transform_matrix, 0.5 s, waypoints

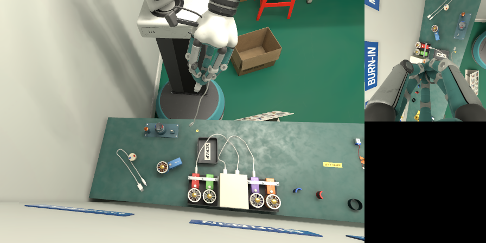R 487 205 1268, 50 -23 -83, -60 61 -53, 3, tips 0 -8 145, 11 -4 145, 6 8 145, -5 8 145, -7 -1 149. Base. Camera 775 255 1681, -36 -18 -92, -16 98 -13
matrix: -0.628 -0.596 0.501 0.487 -0.760 0.607 -0.232 0.205 -0.166 -0.526 -0.834 1.268; gripper: 0.003; thumb: 0.000 -0.008 0.145; index: 0.011 -0.004 0.145; middle: 0.006 0.008 0.145; ring: -0.005 0.008 0.145; little: -0.007 -0.001 0.149
base: 0.000 0.000 0.000

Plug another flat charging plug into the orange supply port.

matrix: -0.334 -0.691 0.642 0.408 -0.941 0.290 -0.177 0.279 -0.064 -0.663 -0.746 1.249; gripper: 0.000; thumb: 0.000 -0.002 0.141; index: 0.001 -0.001 0.139; middle: -0.001 -0.001 0.139; ring: -0.001 0.001 0.140; little: 0.009 0.003 0.139
